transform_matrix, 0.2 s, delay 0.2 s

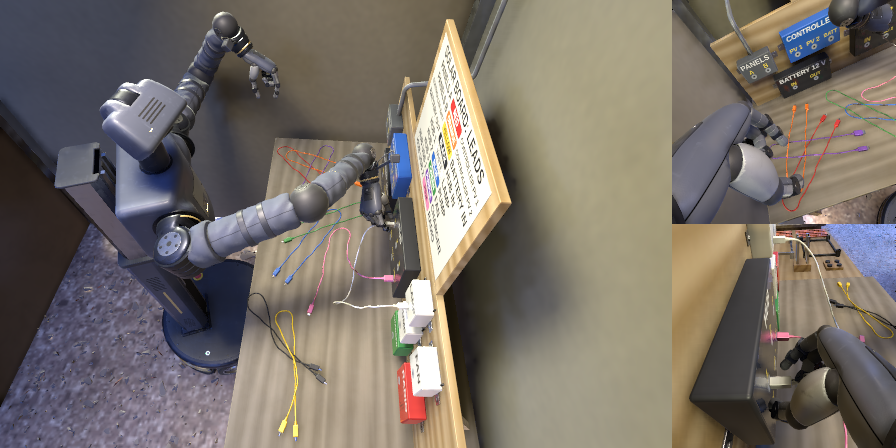R 651 -200 193, 49 -38 -78, -60 -80 0, 22, tips 11 22 124, 15 74 125, 6 43 74, -10 41 65, -22 40 59. L 385 286 364, -7 -25 -97, -96 27 0, 24, tips 15 -20 125, 16 -74 126, 6 -44 74, -10 -41 66, -21 -39 60. Base. Camera 253 -740 1116, 21 52 -83, 95 -31 5
right matrix: 0.627 -0.603 0.493 0.651 -0.471 -0.798 -0.377 -0.200 0.620 0.004 -0.784 0.193; gripper: 0.022; thumb: 0.011 0.022 0.124; index: 0.015 0.074 0.125; middle: 0.006 0.043 0.074; ring: -0.010 0.041 0.065; little: -0.022 0.040 0.059
left matrix: -0.257 -0.964 -0.068 0.385 -0.931 0.266 -0.251 0.286 0.260 -0.001 -0.966 0.364; gripper: 0.024; thumb: 0.015 -0.020 0.125; index: 0.016 -0.074 0.126; middle: 0.006 -0.044 0.074; ring: -0.010 -0.041 0.066; little: -0.021 -0.039 0.060
base: 0.000 0.000 0.000

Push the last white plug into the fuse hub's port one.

right matrix: 0.637 -0.610 0.471 0.602 -0.499 -0.792 -0.352 -0.184 0.588 -0.011 -0.809 0.234; gripper: 0.037; thumb: 0.026 0.007 0.125; middle: 0.006 0.044 0.074; ring: -0.010 0.040 0.066; little: -0.021 0.039 0.060
left matrix: -0.257 -0.964 -0.070 0.388 -0.931 0.266 -0.251 0.286 0.260 0.001 -0.965 0.363; thumb: 0.015 -0.019 0.125; ring: -0.010 -0.041 0.065
base: 0.000 0.000 0.001
